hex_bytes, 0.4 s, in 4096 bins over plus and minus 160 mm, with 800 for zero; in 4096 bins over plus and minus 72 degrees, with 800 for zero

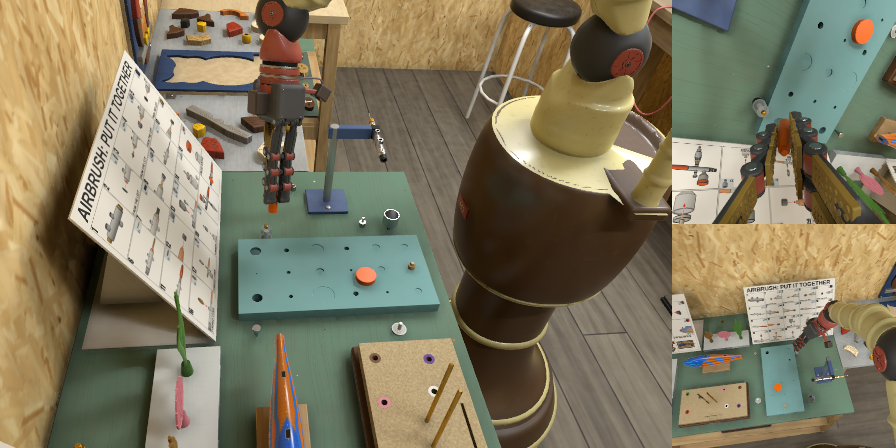R -49 594 707, 0 90 -43, 53 -36 -77, 13. Base. Camera 713, 7 68 73, 100 -10 0

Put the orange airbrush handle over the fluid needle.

AFE59C5886126BE730ED8800800800
